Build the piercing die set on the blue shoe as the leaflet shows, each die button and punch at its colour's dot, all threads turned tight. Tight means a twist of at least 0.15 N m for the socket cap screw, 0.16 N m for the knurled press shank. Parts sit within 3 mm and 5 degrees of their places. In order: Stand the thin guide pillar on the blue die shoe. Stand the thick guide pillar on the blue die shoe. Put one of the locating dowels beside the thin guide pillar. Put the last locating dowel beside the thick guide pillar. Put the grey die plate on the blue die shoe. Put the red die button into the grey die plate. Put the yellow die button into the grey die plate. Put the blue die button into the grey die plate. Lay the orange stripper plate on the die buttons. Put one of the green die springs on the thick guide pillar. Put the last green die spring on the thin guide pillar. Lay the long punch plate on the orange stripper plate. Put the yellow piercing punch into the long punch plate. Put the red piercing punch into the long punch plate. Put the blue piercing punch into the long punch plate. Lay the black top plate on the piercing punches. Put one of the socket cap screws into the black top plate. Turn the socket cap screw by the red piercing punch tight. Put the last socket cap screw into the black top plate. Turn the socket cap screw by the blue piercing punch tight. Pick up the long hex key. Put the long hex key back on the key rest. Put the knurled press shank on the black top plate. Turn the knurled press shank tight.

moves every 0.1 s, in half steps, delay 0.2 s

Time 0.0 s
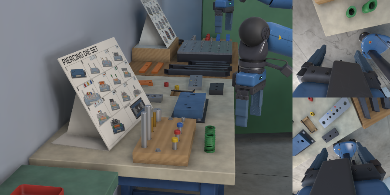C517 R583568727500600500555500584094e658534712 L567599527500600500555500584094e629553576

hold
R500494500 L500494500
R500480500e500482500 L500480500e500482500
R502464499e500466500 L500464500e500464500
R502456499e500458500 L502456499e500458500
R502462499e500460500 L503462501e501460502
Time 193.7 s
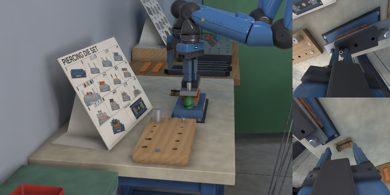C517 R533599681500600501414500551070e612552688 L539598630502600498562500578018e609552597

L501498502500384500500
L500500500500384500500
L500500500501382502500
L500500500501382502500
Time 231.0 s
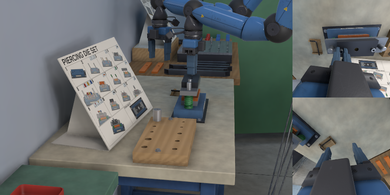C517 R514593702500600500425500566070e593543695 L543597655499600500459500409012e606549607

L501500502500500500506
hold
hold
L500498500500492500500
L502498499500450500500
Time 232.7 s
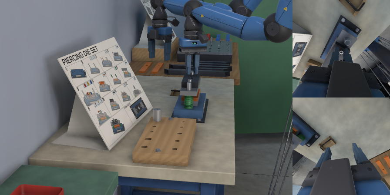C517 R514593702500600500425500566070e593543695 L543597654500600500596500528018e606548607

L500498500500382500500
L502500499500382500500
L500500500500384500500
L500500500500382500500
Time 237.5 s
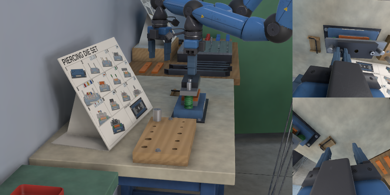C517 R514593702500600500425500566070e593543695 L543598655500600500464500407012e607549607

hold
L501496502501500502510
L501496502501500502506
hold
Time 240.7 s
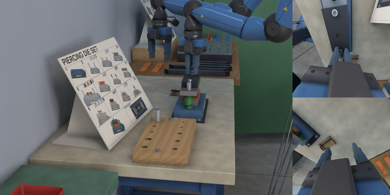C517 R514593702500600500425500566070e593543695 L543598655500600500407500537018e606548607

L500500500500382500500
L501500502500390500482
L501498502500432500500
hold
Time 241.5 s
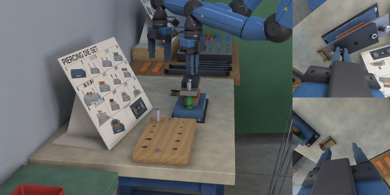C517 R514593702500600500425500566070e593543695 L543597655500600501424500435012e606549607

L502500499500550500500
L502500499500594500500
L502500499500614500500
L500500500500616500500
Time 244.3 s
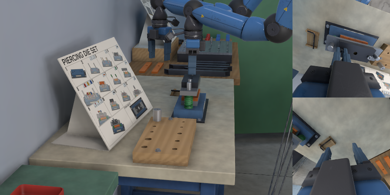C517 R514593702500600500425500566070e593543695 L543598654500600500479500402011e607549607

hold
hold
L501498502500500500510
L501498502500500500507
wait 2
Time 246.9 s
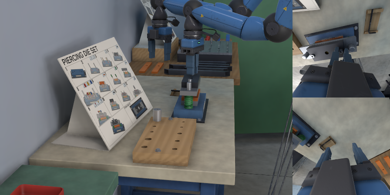C517 R514593702500600500425500566070e593543695 L543598655501600499545501589018e606548607

L501500502500386500500
L501498502500386500500
L502498499500386500500
L500500500500386500500
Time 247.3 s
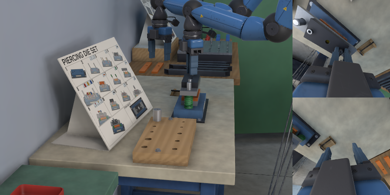C517 R514593702500600500425500566070e593543695 L543597655501600500461500592018e606548607

L500500500500394500482
L500500500500434500500
L502500499500476500500
hold
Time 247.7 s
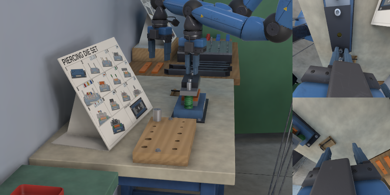C517 R514593702500600500425500566070e593543695 L543597655501600501407500536018e606548607

L498498501500508500500
L498498501500550500500
L498498501501592502500
L498498501501612502500
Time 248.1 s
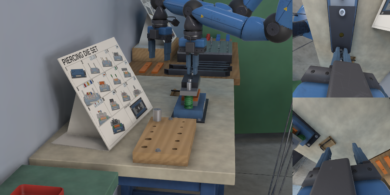C517 R514593702500600500425500566070e593543695 L543598655501600501408501539012e606548607

L498498501500616500500
L498498501500616500500
L498498501500616500500
L498498501501616502500
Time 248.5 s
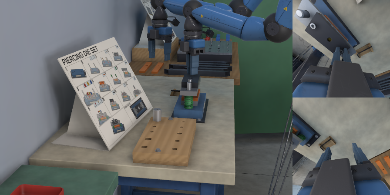C517 R514593702500600500425500566070e593543695 L543598654501600500466500594012e606548607

L498498501501616502500
L498498501500616500500
L498498501500616500500
L498498501500614500500
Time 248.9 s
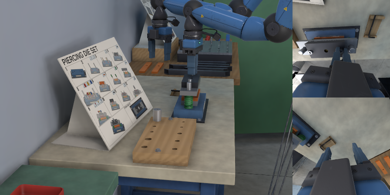C517 R514593702500600500425500566070e593543695 L543598654501600499550500586012e606548607

L499498503500614500500
L498498501500614500500
L500498500500614500500
L499498498501616502500
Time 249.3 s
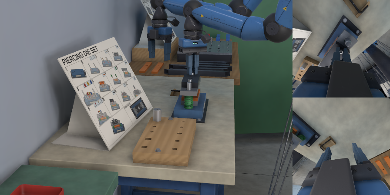C517 R514593702500600500425500566070e593543695 L543598655500600499599500517011e606548607

L499498498501616502500
L497498499500616500500
L497498499500616500500
L498500501500614500500
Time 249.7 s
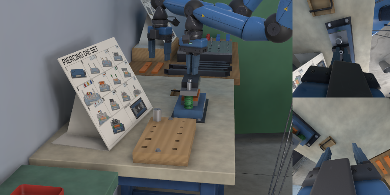C517 R514593702500600500425500566070e593543695 L543598655499600500576500435013e607549607

L499500503500614500500
L499500503500614500500
L501500502502606499500
L501500502502566499500
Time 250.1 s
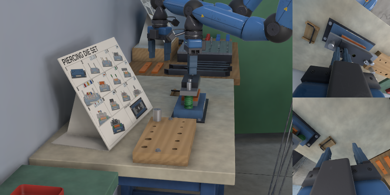C517 R514593702500600500425500566070e593543695 L543598654500600500499500400013e606548607

L501500502501524502500
hold
L501500502500500500500
hold
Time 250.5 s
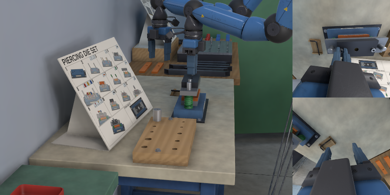C517 R514593702500600500425500566070e593543695 L543598655499600500460500409011e607549607

L501500502500498500510
L501500502500498500507
hold
hold
hold
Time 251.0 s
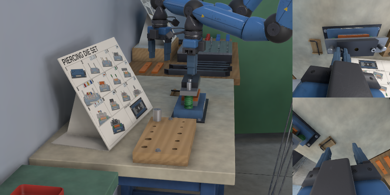C517 R514593702500600500425500566070e593543695 L543598655499600500460500408017e607549607

hold
L501498497
hold
hold
hold
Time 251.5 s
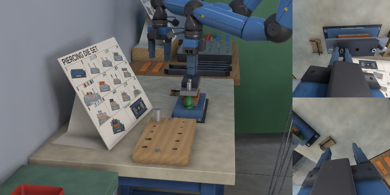C517 R514593702500600500425500566070e593543695 L543597655499600500460500408018e607549607

hold
L500478500
L500456500
L500450500
L500458500
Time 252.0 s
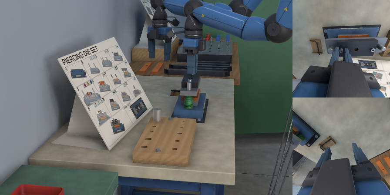C517 R514593702500600500425500566070e593543695 L543596655499600500460500408018e607549607

L500476500
L500492500
hold
hold
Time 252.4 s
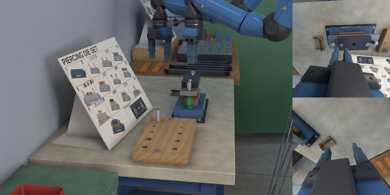C517 R514593702500600500425500566070e593543695 L543587655499600500460500408018e605548608

B500500499
B500499491
B500497477
B499496462
B499494449
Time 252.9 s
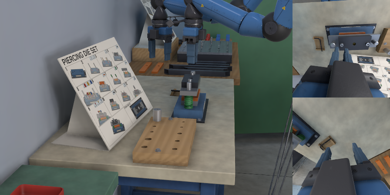C517 R515593704500600500425500566070e594543696 L543587656499600500459500409018e605548609

B499493439
B499492434
B498492433
B498493436
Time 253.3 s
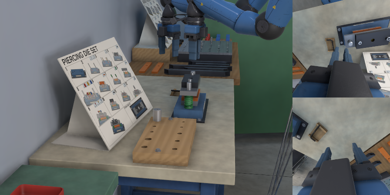C517 R527593727500600500436500577070e604543708 L548587676499600501446500416018e602548620

B498494443
B499495455
L501498497 B500497470
B500499485
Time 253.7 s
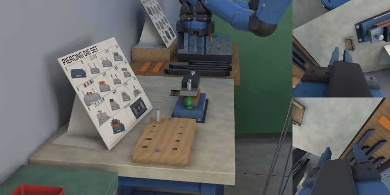C517 R548593755500600499452500588070e620543720 L559587700499600500431500428018e601548634

hold
hold
hold
hold
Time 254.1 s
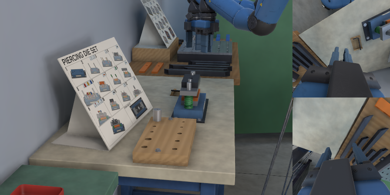C517 R556593762500600499457500590070e625543723 L563587707499600500427500432018e601548639

hold
hold
L500500500
hold
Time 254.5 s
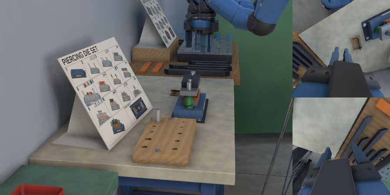C517 R555593762500600500457500590070e625543723 L563587706499600501427500432018e601548639

hold
L493504492499478503497
L486510488497454507500
L478516483493434509500
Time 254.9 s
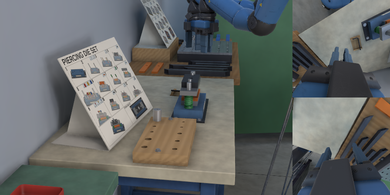C517 R555593762500600500457500590070e625543723 L563587706499600501427500432018e601548639

L473520479490422511500
L472522477489416509500
L474522476488412507500
L474520476487412505500
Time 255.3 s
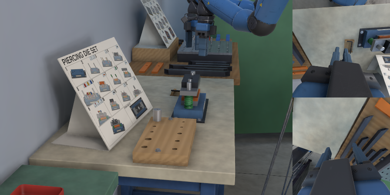C517 R555593762500600500457500590070e625543723 L558590703495600494466493406015e601548638

L474518476486412504500
L479520476485414502500
L480520477486414499500
L480522477486412496500
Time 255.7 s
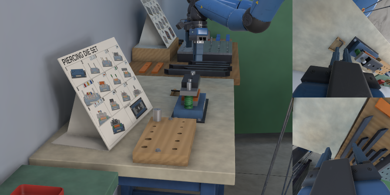C517 R555593762500600500457500590070e625543723 L552595697499598482532483407015e596545641

L480522477487412494500
L481520479489412493500
L481520483492412491500
L482522485493412488500
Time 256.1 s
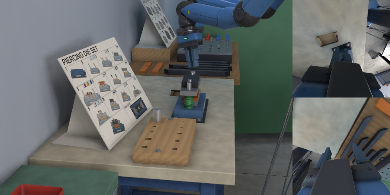C517 R555593762500600500457500590070e625543723 L548600692517596476581473449015e588540644

L480522486495412487500
L478524487496412489500
L477526488497412488500
L478526490502410487500
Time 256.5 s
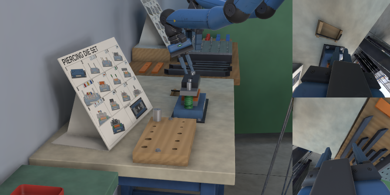C517 R555593762500600500457500590070e625543723 L544605689538592489592463512015e579537642

L477528493505412488500
L479532496505416488500
L481536500506424490500
L491536505506446494500
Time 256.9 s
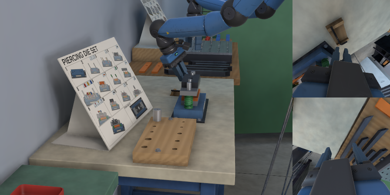C517 R555593762500600500457500590070e625543723 L538611687545588518561455566015e576540633

L501534509503468498500
L502522508502486499500
hold
hold
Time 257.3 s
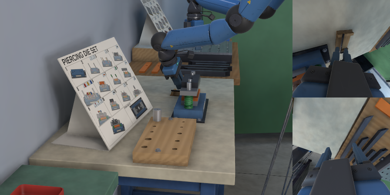C517 R555593761500600500457500590070e625543723 L536619688537584539525450583015e580544627

hold
hold
hold
hold
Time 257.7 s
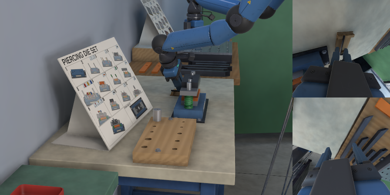C517 R555593762500600500457500590070e625543723 L536620688537584540524450583015e580544627

L507504500
L515510502
L516514504
L510514506
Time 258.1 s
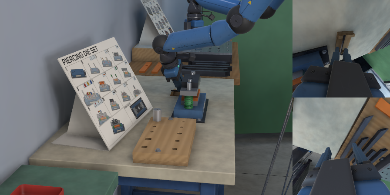C517 R555593762500600500457500590070e625543723 L537621688537584540524450583015e580544627

L509514507
L506510506
L504506502500498500500
hold
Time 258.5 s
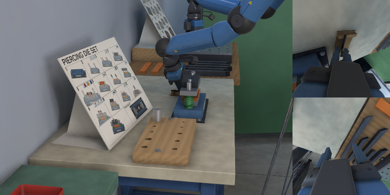C517 R555593762500600500457500590070e625543723 L540624689537584540524450583015e581544627

hold
L500500500500500500485
hold
hold
L500498500
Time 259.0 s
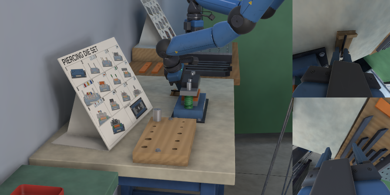C517 R555593762500600500457500590070e625543723 L540625689537584540523450583015e581544627

hold
hold
L496474493498502501500
L494446485498504504500
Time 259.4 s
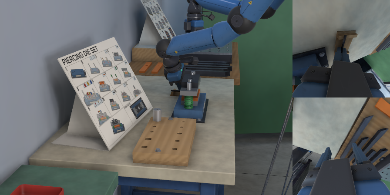C517 R555593762500600500457500590070e625543723 L540625690537584540523450583005e581544627

L498428469488512512500
L506418455477522523500
L517414446463534536500
L526418438455542545500
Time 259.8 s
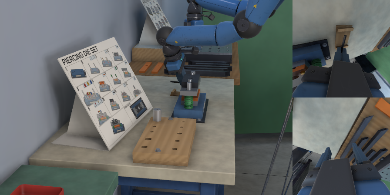C517 R555593762500600500457500590070e625543723 L539613685533589532532457585005e586547624

L527424433448546554500
L523430428445550560500
L515440424444548563500
L507450417444546563500
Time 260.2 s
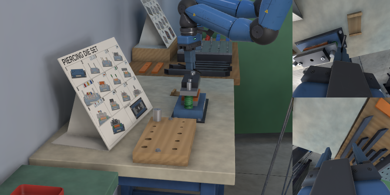C517 R555593762500600500457500590070e625543723 L544595671501600493565504575005e599553622

L496460411445544565500
L486470410448542566500
L477484418456538559500
L473496430466530548500
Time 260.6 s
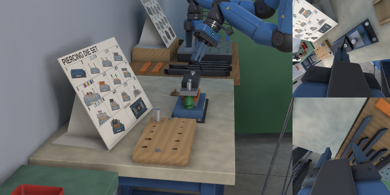C517 R555593762500600500457500590070e625543723 L545585653449578465569562538005e616557611

L467508448477520532500
L465516465487510517500
L477512485495504508500
L493504497
